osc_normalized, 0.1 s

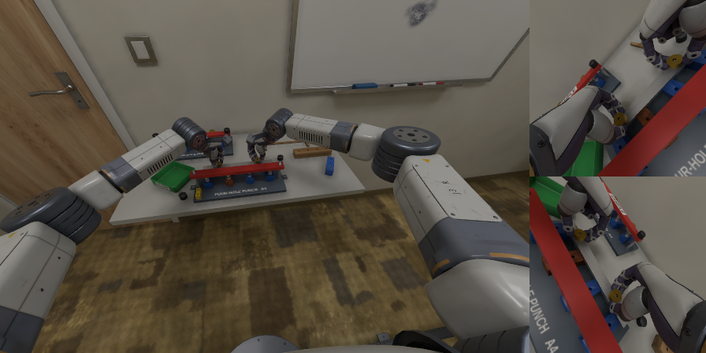R 715 -77 55, 0 0 -100, 86 51 0, 19, tips 15 29 124, 24 63 125, 6 63 124, -10 41 57, -22 41 52. L 715 83 54, 0 0 -100, -96 26 0, 19, tips 13 -29 124, 24 -63 125, 6 -62 124, -10 -41 57, -22 -42 52. Base. Head -9 44. Camera 131 -13 517, 72 -12 -69, -16 -99 0

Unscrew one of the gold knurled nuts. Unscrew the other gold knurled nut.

[0.000, 0.000, 0.000, 0.005, 0.001, 0.216, 0.91, 0.001, 0.017, -0.007, -0.002, -0.012, -0.001, 0.000, 0.000, 0.000, 0.000, 0.000, 0.000, 0.000, 0.000, 0.000, 0.000, 0.000, 0.000, 0.001, -0.001, 0.223, 0.93, 0.000, 0.000, 0.000, 0.000, 0.000, 0.000, 0.000, 0.000, 0.000, 0.000, 0.000, 0.000, 0.000, 0.000, 0.000, 0.000, 0.000, 0.000, 0.000, 0.000]
